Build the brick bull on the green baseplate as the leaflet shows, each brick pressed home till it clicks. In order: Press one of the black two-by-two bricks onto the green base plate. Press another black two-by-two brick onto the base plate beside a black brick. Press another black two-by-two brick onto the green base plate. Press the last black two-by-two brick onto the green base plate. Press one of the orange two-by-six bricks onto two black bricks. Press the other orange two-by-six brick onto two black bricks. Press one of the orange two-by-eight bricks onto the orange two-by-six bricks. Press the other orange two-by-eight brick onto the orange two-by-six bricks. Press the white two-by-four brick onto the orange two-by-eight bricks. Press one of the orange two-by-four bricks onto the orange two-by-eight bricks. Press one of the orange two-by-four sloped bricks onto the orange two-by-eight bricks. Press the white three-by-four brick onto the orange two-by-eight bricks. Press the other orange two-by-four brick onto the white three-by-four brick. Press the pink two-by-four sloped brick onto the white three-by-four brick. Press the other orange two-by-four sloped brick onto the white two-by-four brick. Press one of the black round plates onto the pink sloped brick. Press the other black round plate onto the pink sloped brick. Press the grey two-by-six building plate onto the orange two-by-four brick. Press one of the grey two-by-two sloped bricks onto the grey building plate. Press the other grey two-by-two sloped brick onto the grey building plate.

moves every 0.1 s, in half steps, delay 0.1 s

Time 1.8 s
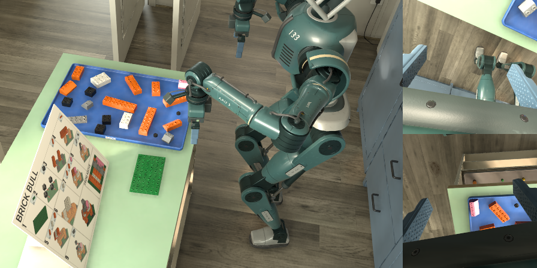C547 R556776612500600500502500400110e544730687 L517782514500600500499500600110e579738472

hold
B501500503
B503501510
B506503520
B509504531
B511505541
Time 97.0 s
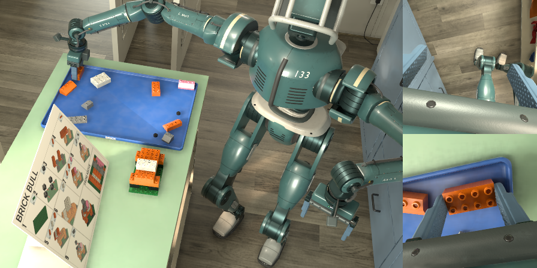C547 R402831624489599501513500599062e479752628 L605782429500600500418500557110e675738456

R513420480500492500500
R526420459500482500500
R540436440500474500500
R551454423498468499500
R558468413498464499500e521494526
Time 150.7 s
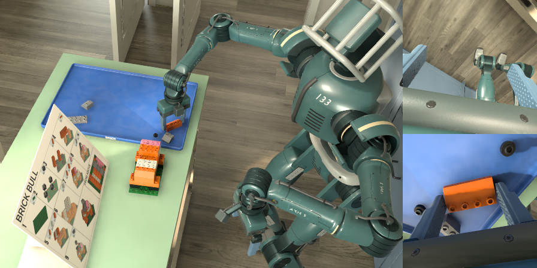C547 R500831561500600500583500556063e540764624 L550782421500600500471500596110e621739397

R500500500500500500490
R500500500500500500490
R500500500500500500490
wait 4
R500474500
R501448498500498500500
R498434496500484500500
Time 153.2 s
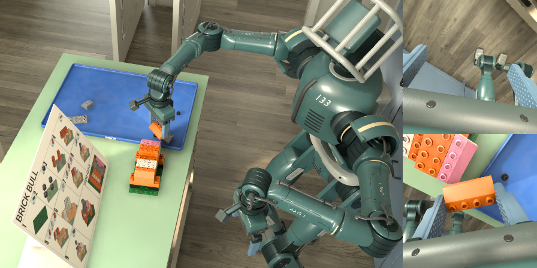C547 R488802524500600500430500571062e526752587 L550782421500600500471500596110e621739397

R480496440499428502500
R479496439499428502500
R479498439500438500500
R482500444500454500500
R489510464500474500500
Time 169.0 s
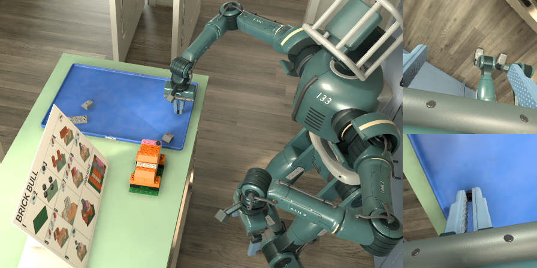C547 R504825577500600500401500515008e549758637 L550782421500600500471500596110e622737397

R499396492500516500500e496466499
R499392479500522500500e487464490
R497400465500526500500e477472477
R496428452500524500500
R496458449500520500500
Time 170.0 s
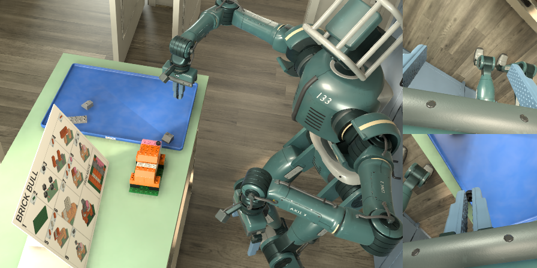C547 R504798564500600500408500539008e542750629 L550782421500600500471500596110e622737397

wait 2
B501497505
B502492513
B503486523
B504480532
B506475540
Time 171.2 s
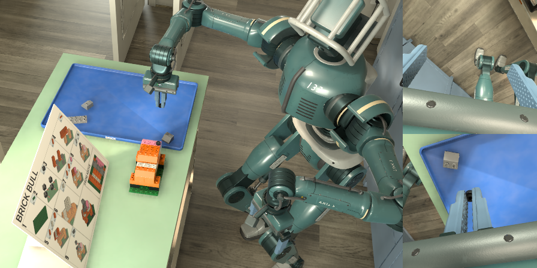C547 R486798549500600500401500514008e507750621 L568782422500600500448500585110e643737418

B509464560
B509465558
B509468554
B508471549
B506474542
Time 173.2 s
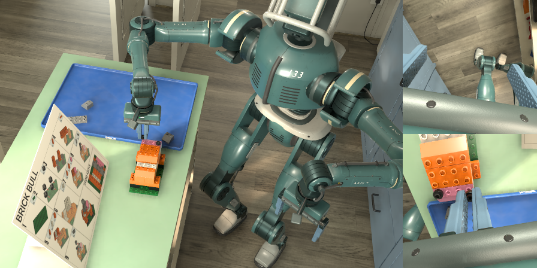C547 R477802518500600500400500508008e470752593 L587782429500600500426500567110e660737446

hold
hold
hold
R502504504500502500500
R504510505
R504512505
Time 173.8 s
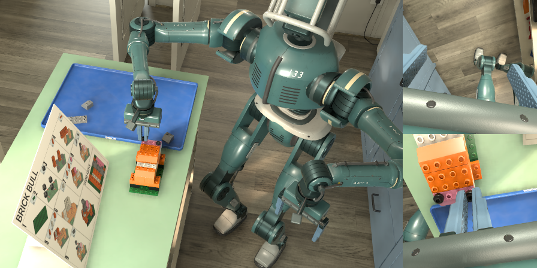C547 R477803518500600500401500511008e470752593 L586782429500600500426500567110e660737446

R502510501
R500510500
R498510499
R497506500
hold
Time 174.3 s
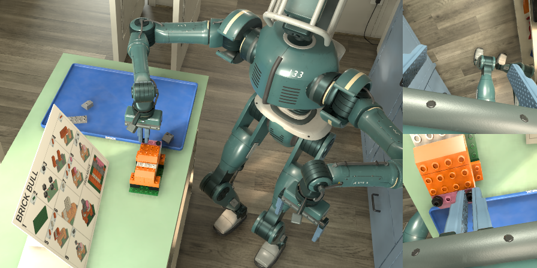C547 R478806518500600500401500511008e470753593 L587782429500600500426500567110e660737446

R498502499
R501502498
hold
R503502500
R502502501
R500502503
R500504503
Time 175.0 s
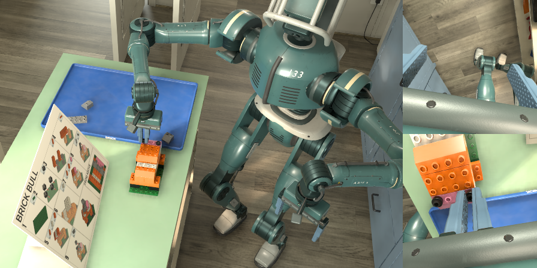C547 R478806518500600500401500511008e470754593 L587782429500600500426500567110e660737446

R500508500
R500510500
R500512500
R500514500
R500516500
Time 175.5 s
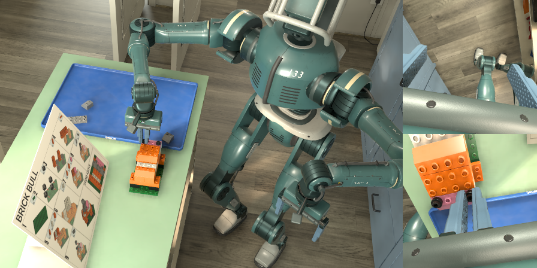C547 R478807519500600500401500511008e470754593 L587782429500600500426500567110e660737446

hold
hold
R500508500
R499502502500500500510
R499500502500500500505
hold
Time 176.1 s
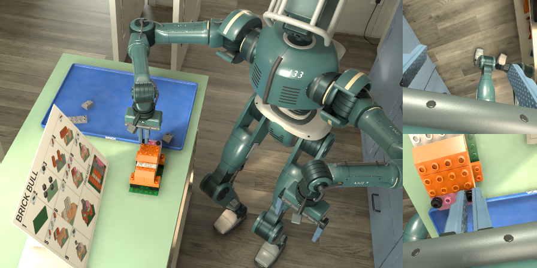C547 R477807519500600500401500511012e470754594 L587782429500600500426500567110e660738446

hold
R500498500
R496484502
R486472509
R458478526500498500500
R432492544500494500540
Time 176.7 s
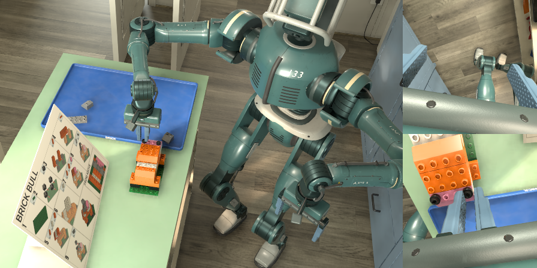C547 R476804519500600500401500511013e470753595 L587782429500600500426500567110e660737446

R416500554500490500540
R410502560500490500540
R408502558500490500540
R411504558500488500540
R411508558500488500540e503494525
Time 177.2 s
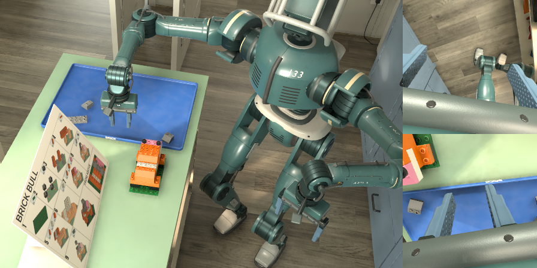C547 R453803534500600499400500502051e472752608 L587782429500600500426500567110e660737446

R411510558502488501540
R411512558502490501540
R411516558500490500535
R412522556500488500500
R413528555502488501500
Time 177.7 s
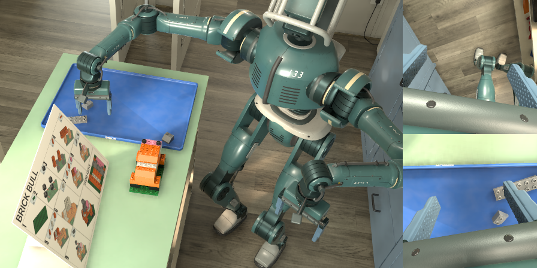C547 R429806549501600499400501492096e472753611 L587782429500600500426500567110e660737446

R417540553502488501500
R427552547500488500500
R446562535500490500500
R468562519502492501500
R487550508
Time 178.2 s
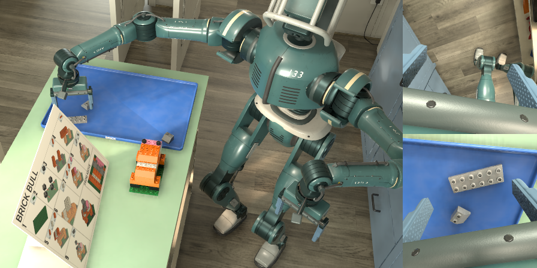C547 R410819561501600500402501483108e471757603 L586782429500600500426500567110e660737446

R496532502
R500514497
R501504498
hold
hold
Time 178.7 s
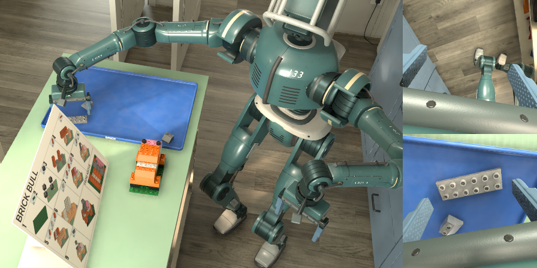C547 R409825561500600500402500481108e471759602 L587782429500600500426500567110e660737446

R501506496
R500512493
R500518493
R500522497
R500524500
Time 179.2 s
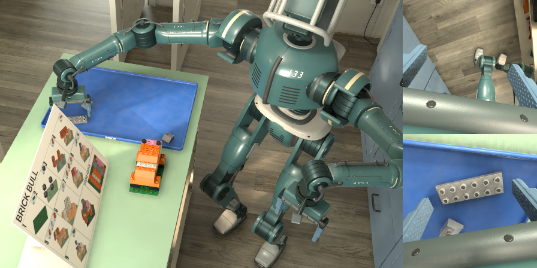C547 R409828560500600500402500481108e471761601 L587782429500600500426500567110e660737446

R500524500
R500522500
R500518500
hold
hold
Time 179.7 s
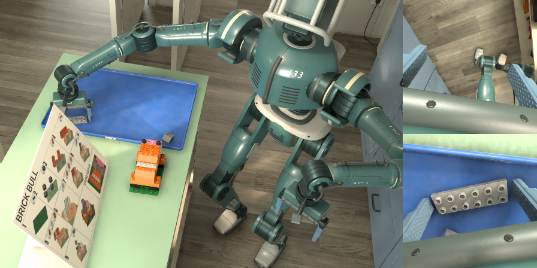C547 R409833560500600500402500481108e472763600 L587782429500600500426500567110e660737446

R500506500500500500500
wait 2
R500502500
R500500500500500500460
R500498500500500500460
R500498500500500500460
R500500500500500500460
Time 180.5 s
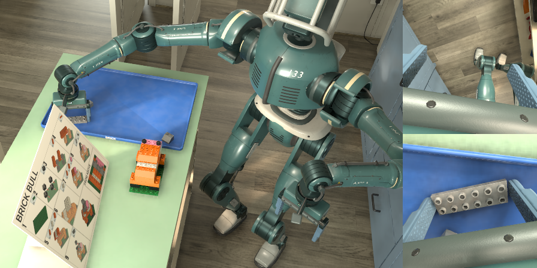C547 R409833560500600500402500481095e472762600 L587782429500600500426500567110e660738446

R500500500500500500490
R500500500500500500490
R500500500500500500490
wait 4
R500470500
R503440500
R516420489500502500500
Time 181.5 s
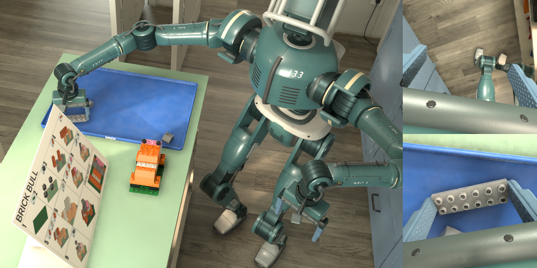C547 R410827560500600500402500481095e471760602 L586782429500600500426500567110e660737446

R531416479500506500500
R551424463500508500500
R568438454500510500500e502472527
R578456446501510498500
R581466443500510497500
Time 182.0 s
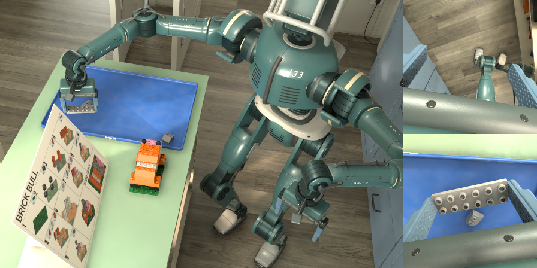C547 R424809551499600500401499488095e472753609 L587782429500600500426500567110e660738446

R583476440498510499500
R586480440500510500500
R586484440500510500500
R586486440498510499500
R586490440498510499500
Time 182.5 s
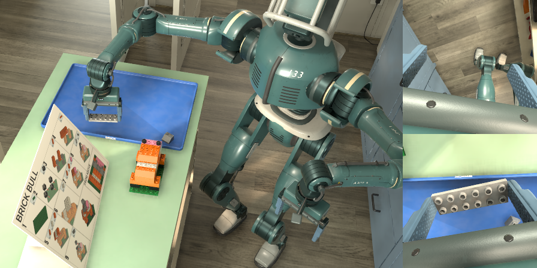C547 R447803535499600500400499497095e471752607 L587782429500600500426500567110e659738446

R587492438500508500500
R586494440501510498500e495496456
R586496440498510499500e496494452
R589498439498510499500
R587500441500510500500
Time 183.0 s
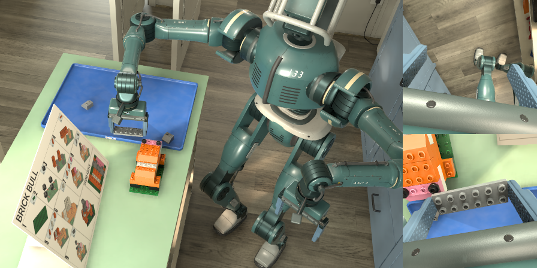C547 R467802521500600500400500505095e470751598 L587782429500600500426500567110e660737446

R575498447500508500500
R563502457500506500500
R537510475
R514518491
R501514498
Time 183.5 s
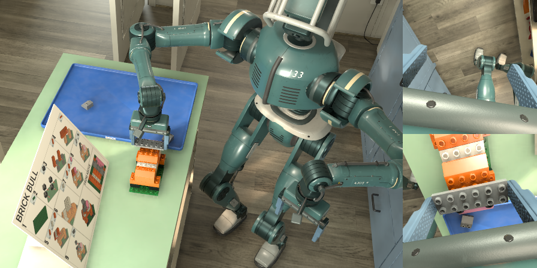C547 R483804511500600500401500511095e471753585 L587782429500600500426500567110e660738446

hold
hold
R499500502
hold
R499502504501502498500
R500506507
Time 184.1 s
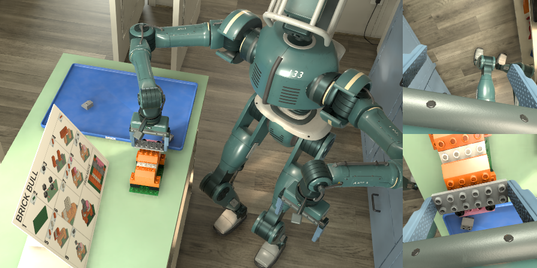C547 R483804511500600500401500511095e471753585 L586782429500600500426500567110e660738446

R498510506
R499512502
R500510503
hold
R500504503
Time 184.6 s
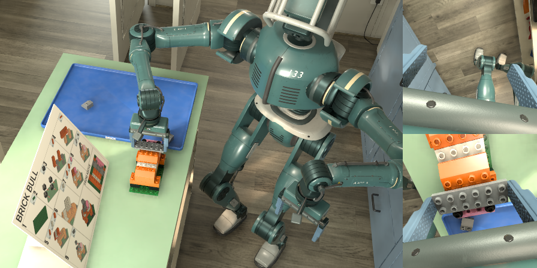C547 R483807512501600501401500512095e471754586 L587782429500600500426500567110e660738446

hold
R500506500
R500510500
R500514500
R500522500
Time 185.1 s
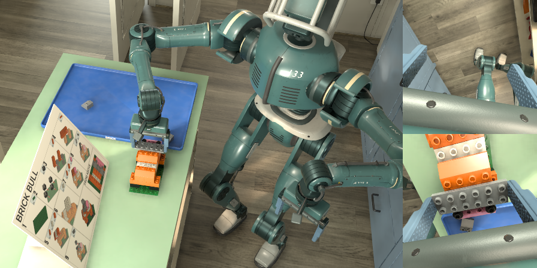C547 R483807512501600501401500511095e471754586 L587782429500600500426500567110e660738446

R500532500
R500538503
R500534503
hold
hold
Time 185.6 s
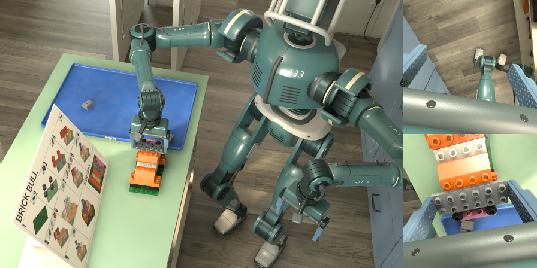C547 R483808512500600500401500512095e471755586 L587782429499600500426500567110e660737446

R499516502501500498500
R499504502500500500510
R500500500500500500508
hold
hold
R500494500
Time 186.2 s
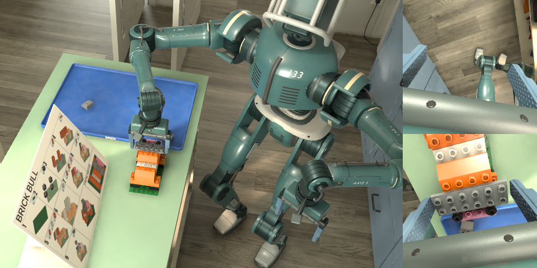C547 R483809512500600500401500512103e471755587 L587782429500600500426500567110e660738446

R500480500
R501464506
R514470531497508500500
R527486561497516500500
R532502577494522501500e500496576
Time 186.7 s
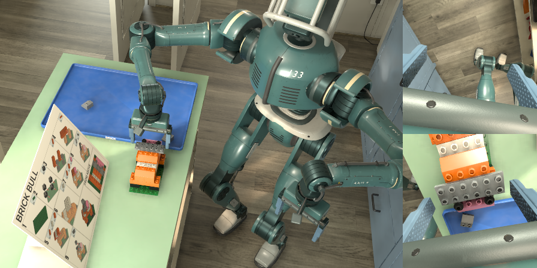C547 R485803517500600499401500515103e470753593 L587782429500600500426500567110e660738446

R534510578494526501460e503498585
R535522577494530501460e508504582
R533532575494530501460e514508578
R529546567493530502460e516508572
R523560555493528502462
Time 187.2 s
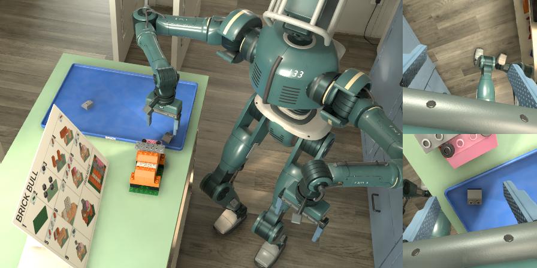C547 R493808537497600493408500540077e473754614 L586782429500600500426500567110e660738446

R515568536496524502500
R509568522497520500500
R503552510
R502532504499504502500
R500514500
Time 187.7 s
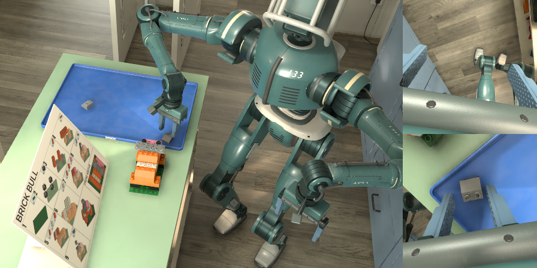C547 R496824544495599491416500555043e475758619 L586782429500600500426500567110e660738446

hold
R500502500
hold
hold
R500508500
R500516503500498500500
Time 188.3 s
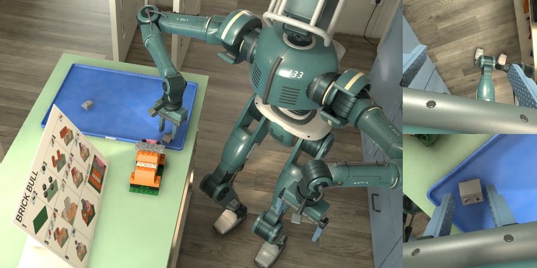C547 R496825544494599490416500555043e475759619 L587782429500600500426500567110e660738446

R500524503
R499524502
R500520500
R498512499
hold
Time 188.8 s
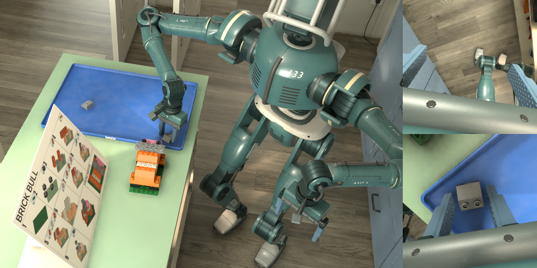C547 R496830544494599490416500554043e475760619 L586782429500600500426500567110e660738446

R500502500
R502500501500500500460
R502500501500500500460
R500500500500500500460
hold
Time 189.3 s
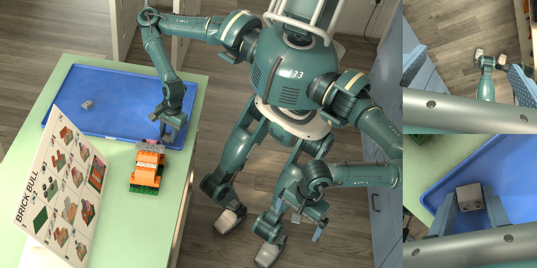C547 R496831544494599490416500554031e475760619 L587782429500600500426500567110e660738446

hold
hold
R500476500
R500452500500498500500
R498442499500484500500
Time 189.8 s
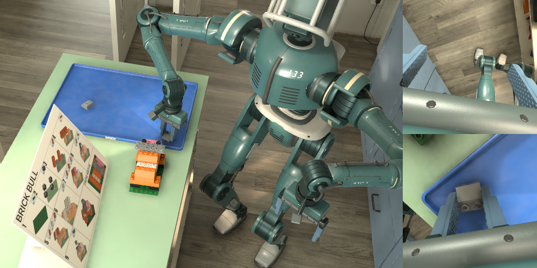C547 R496826544494599490416500554030e475759620 L586782429500600500426500567110e660738446

R497444498501466498500
R489444494501450498500
R484446491500438500500
R478452489500434500500
R472456484500434500500e498482493
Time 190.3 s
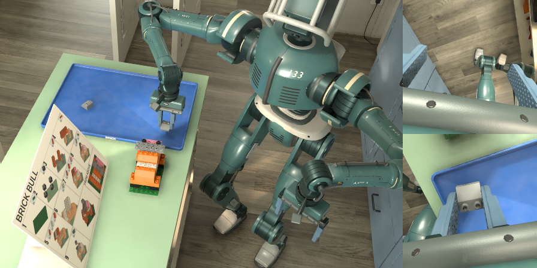C547 R493812543499599489401500511030e475754622 L587782429500600500426500567110e660738446

R466462479503432500500e492480487
R464466475502432501500e492488481
R463472469500432500500
R463478467500432500500
R465484461500432500500
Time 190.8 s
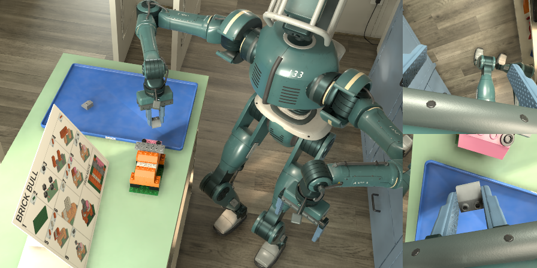C547 R484803536506599491413500452030e473752616 L587782429500600500426500567110e660738446

R467486457500432500500
R472488454500432500500
R475490451500432500500
R480494450502432501500
R484496448499434502500
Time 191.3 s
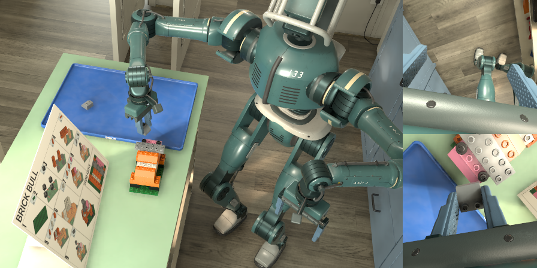C547 R477800525510599495451501413030e471752604 L587782429500600500426500567110e660737446

R489496444499444502500e498492436 Le500500500
R491500448500456500500
R497510468500474500500
R498518489
hold
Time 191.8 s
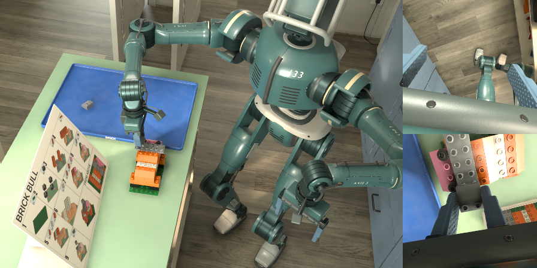C547 R475801513511599499489500401030e471752589 L586782429500600500426500567110e660737446

hold
R500502500
hold
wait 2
R502500501
R503502502498500499500
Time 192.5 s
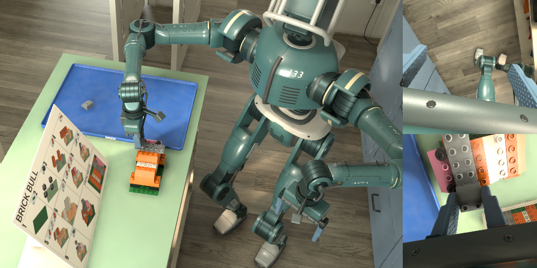C547 R475802513511599499488500401030e471752589 L587782429500600500426500567110e660737446

hold
R502504501
R500504500
R500506500
R500508500
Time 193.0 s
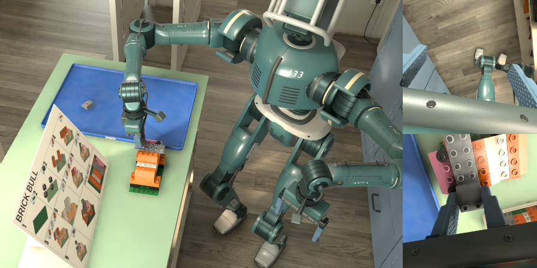C547 R476803514511599498488499401030e471753590 L587782429500600500426500567110e660737446

R500510500
R500512500
R500518500
R500526500500500500500
R500528500
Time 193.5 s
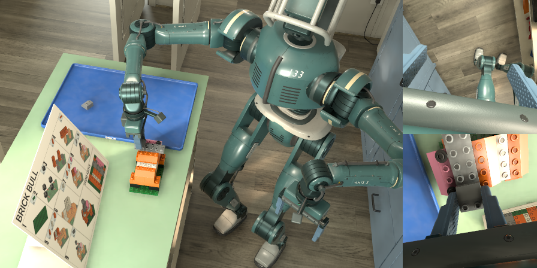C547 R476805514511599497488499401030e471753590 L587782429500600500426500567110e660737446

R500528500
hold
hold
R500514500
R500502500500500500510
R500500500500500500508
